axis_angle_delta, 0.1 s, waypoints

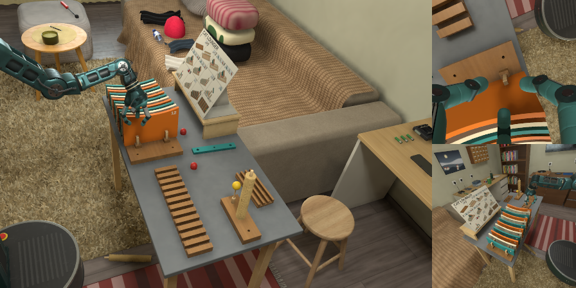R 596 43 989, -1 1 -100, -62 79 1, 47, tips 0 -32 152, 27 16 153, -27 16 152. Base. Camera 283 -1204 2014, 37 65 -66, 91 -41 11

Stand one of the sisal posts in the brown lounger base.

position: 0.0 0.0 0.0; rotation: 0.01 -0.02 1.00 42.7; gripper: 3.4; thumb: 0.0 0.7 0.0; index: -0.7 -0.4 0.0; middle: 0.6 -0.3 0.0
base: 0.0 0.0 0.0
